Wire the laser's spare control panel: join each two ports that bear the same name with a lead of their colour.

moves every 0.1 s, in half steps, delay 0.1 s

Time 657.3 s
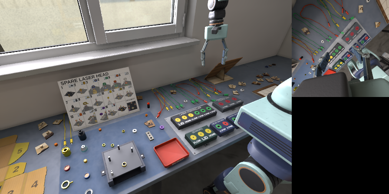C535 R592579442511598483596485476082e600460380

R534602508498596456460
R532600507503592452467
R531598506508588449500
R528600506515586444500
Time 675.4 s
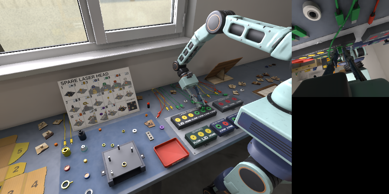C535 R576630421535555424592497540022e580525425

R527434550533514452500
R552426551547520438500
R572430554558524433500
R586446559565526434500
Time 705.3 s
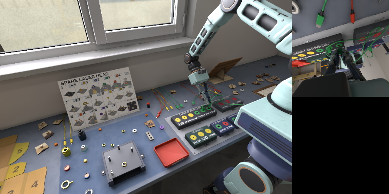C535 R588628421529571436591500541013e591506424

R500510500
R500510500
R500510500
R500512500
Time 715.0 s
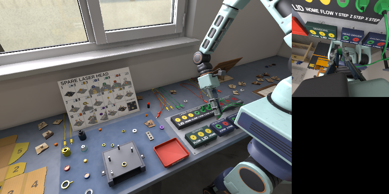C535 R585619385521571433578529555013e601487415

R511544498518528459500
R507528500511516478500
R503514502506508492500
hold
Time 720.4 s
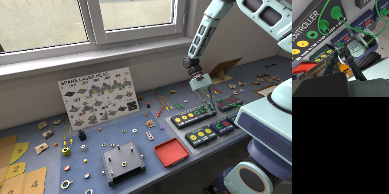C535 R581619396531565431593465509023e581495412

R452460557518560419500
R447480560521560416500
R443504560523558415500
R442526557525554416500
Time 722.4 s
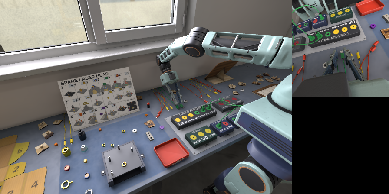C535 R546633432530572437409501458023e551540404

hold
R500502500
R498504503502502501500
R495508506502504501500
R494508505500504500500
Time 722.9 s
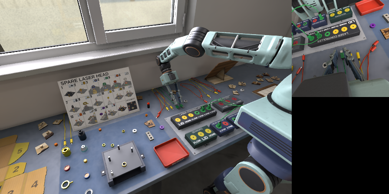C535 R545633432529572437409501459023e551540404

R495510504e497532498
R496510502500502500500e495528494
R499510502e497524498
R498510503e500520497
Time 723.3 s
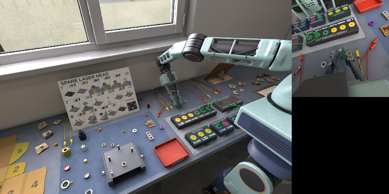C535 R545635433528572436408501461023e551545403

R497512500e500516497
R500512500e502514501
R500512500e502516501
R500512500
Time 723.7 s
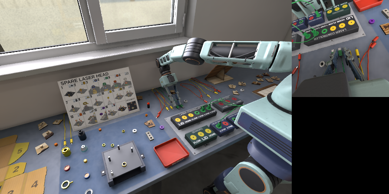C535 R544638434528572436408501461023e551549403

R498512499
R500510500
R502510501e501514498
R500508500e500512497
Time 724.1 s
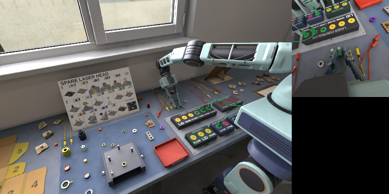C535 R544640434528572436408501461023e552552403

Re498510499
R500500500
hold
hold
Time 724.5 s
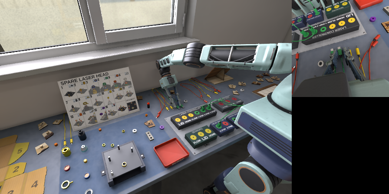C535 R544640434528572436408501461023e552553403

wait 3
R500500500500500500477
R500502500
hold
hold
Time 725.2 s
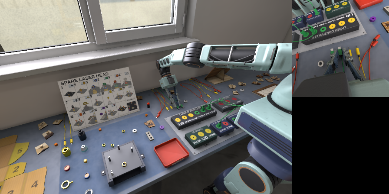C535 R544641434528572436408501461014e552553403

hold
hold
hold
hold
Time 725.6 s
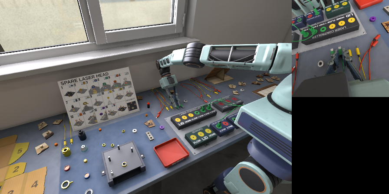C535 R544641434528572436408501461013e552553403

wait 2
R499494502508502503500
R500484503515502506500
R501468506524500511500
R501454508534498515500
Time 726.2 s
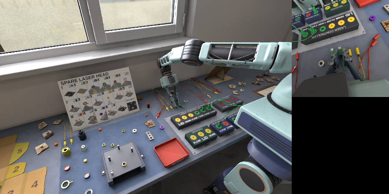C535 R544640434525575439408500462013e548548399

R503436510538500516500
R504424508541500516500
R507416508539500514500
R510416503533500512500e490414413
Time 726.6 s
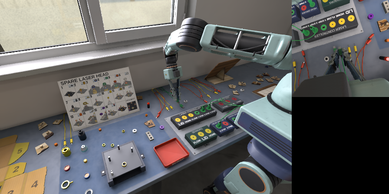C535 R545629435516590460407499462013e539525381

R513418500527500510500
R514420495520492507500
R520420490511470508500
R526424485503444510500
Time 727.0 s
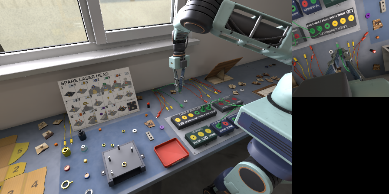C535 R548609435506599484408499460013e539507364

R533430480493418510500e535430486
R538440473484400508500e539436502
R548458466476392509500e542440517
R556482459469392512500e542452531
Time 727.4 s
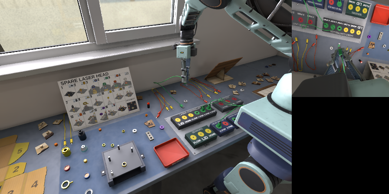C535 R554594430506599485445490417013e546491359

R553510460462390517500e531476548
R546532462458392519500
R536556469455396524500
R525570476451398528500
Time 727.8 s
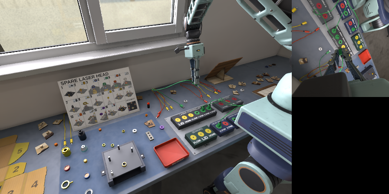C535 R566595421513593466524464410013e553485369

R516580479449402534500e501558588
R507582480449406542500e501566583
R500578480450410550500e505564576
R496572482450414553500
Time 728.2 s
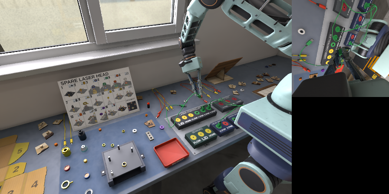C535 R569611417523581446584456470013e554497388

R493560482457424550500
R492546487465442544500
R494532491476462532500
R496522495487478518500
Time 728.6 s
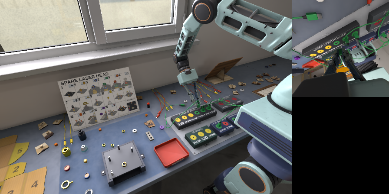C535 R568624413528571435595491531013e557509401

R498510496495490506500
R500504497
R500502500
hold
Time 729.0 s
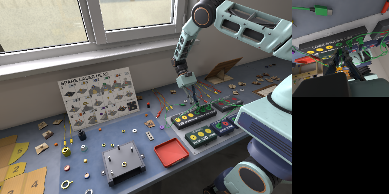C535 R567627412530569434591500541013e557512403

R500500500
hold
R500500500
R500504500
R500508500
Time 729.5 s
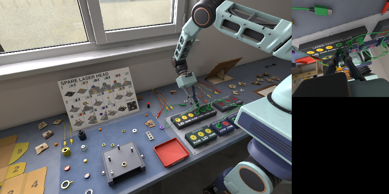C535 R567627412529569434591500541013e557512403

R500510500
R500510500
R500510500
R500512500
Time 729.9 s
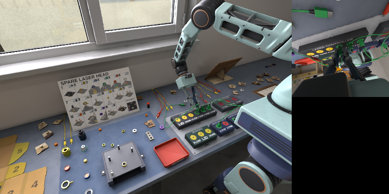C535 R567629412529569434591500541013e557513403

R500512500
R503512500
R503516500
R503518500
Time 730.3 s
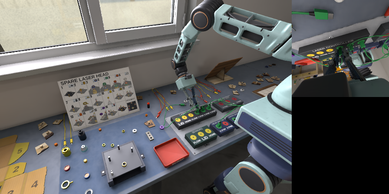C535 R567631412529569433591500540013e557515404

R501520498
R501522498
R501526498
R503528500
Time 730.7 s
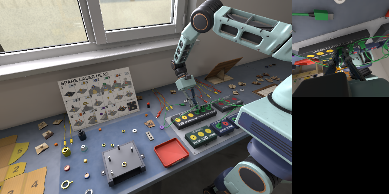C535 R567632412530568433591500540013e557516405

R503530500
R501530498
R499502502500500500500
R500502500504500501500
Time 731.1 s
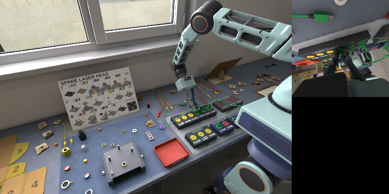C535 R567633413530567432591501540013e557518406

R501500498504500501500
hold
hold
hold
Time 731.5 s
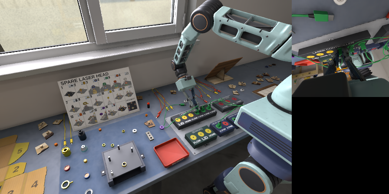C535 R567633412529568433591501540013e557517405

R501500498503500500500
R501498498
hold
hold
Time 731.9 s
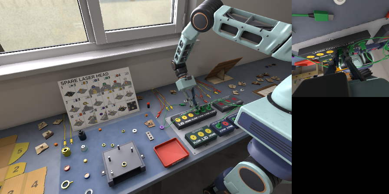C535 R567632412529569434592500540013e557516405

R501498498500500500513
hold
hold
hold
R498500503
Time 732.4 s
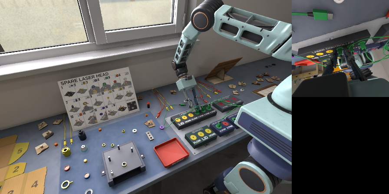C535 R568632412529569433592501540026e557515405

R498498506
R496494512503502492500
R491488518509508482500
R487482528522520464500
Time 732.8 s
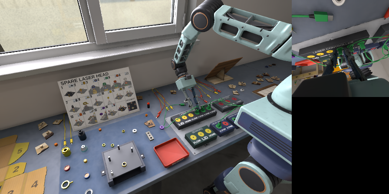C535 R567631414530569434592498540026e557516405

R484478535538532443500
R480478537551540431500
R476482539561544428500e443542435
R476492539569544434500
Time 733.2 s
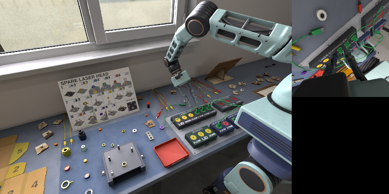C535 R564627421544570444588455513026e549519396

R474504538576544439500
R475510536581546448500
R474514535588546456500
R474514531590546467500
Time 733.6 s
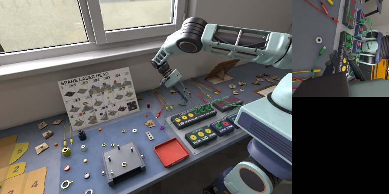C535 R558627429562570465554430453026e539530383

R478514526594546475500e471548426
R482512521588542483500e475544426
R486514512576538492500e484536431
R492514507557528498500
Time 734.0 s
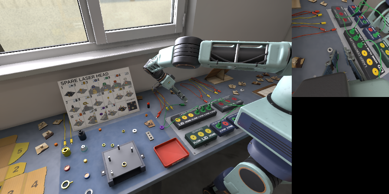C535 R554630435570571488520465409026e533541368

R496514502534516501500
R499512502516506502500
R499506502507502500500
R503506500
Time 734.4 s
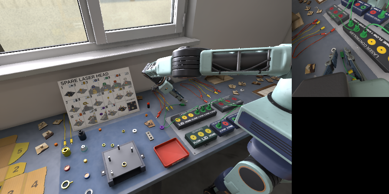C535 R552633436570571502502501400026e532545360

R506506499
R506504499
hold
hold
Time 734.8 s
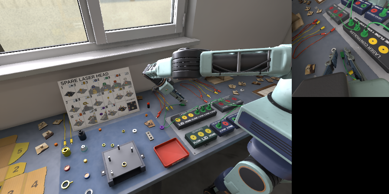C535 R553634436571571502502501400026e532546360

hold
R497506500500502500500
R494512501500504500500
R494516501500504500500
R496518499500504500500
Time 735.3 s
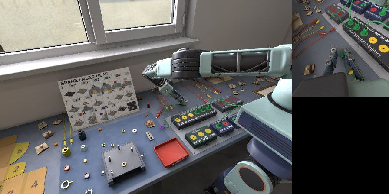C535 R553635436571571501500501400026e532547361

R498522499
R500522500
R500518500
R500512500
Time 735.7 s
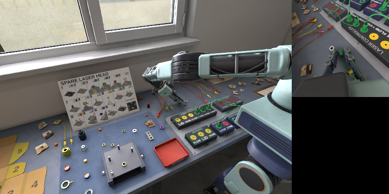C535 R552639436571570500499502400026e533550363

R500506500
hold
hold
R500502500499500502474
hold
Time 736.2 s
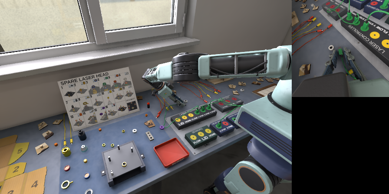C535 R552641436571571500499501400026e533551364

hold
R499502502
hold
hold
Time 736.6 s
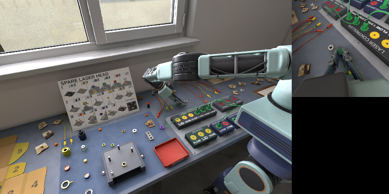C535 R552641436570571500499501400014e533550364

hold
hold
hold
hold
R500492497
